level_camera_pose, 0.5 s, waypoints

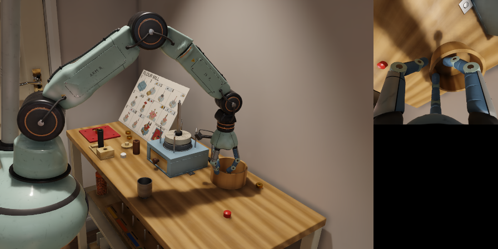R 152 566 1053, 0 100 0, 63 0 78, 36, tips 0 -26 147, 22 13 146, -23 13 146. Base. Camera 641, 2 36 93, 100 -5 0
R538642513500600500563500578036t500500500i500500500m500500500 B500500500

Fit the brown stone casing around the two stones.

R538646513500600500563500578034t500502500i498499500m502499500
